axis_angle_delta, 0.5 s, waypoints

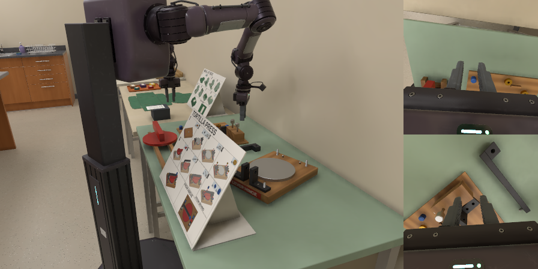R 512 -158 960, 0 0 -100, -87 -50 1, 32. L 465 319 970, 0 0 -100, 91 -42 0, 25. Base. Camera -546 -966 1396, 65 67 -37, 71 -70 -2

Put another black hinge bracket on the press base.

right position: -1.9 9.4 -1.4; rotation: 0.01 0.00 1.00 38.9
left position: 0.0 0.0 0.0; rotation: 0.88 -0.45 -0.15 0.1
base: 0.0 0.0 0.0
